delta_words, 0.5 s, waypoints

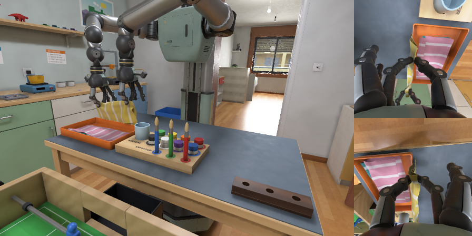R -377 207 906, 0 100 -1, 46 1 89, 0, tips 0 -9 145, 23 77 145, 0 8 148, -23 87 141. L -212 169 816, 0 100 0, -45 0 -89, 0, tips 0 11 146, 23 -78 145, 0 -6 147, -23 -78 145. Base. Camera 318, 1 29 96, 100 -2 0

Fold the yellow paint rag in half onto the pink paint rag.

R left 10 down 11 near 20 tipaway 0t500518491i500500500m500471484r500500500 L left 11 down 14 near 23t500481490i500499500m500526485r500500500 B500500500
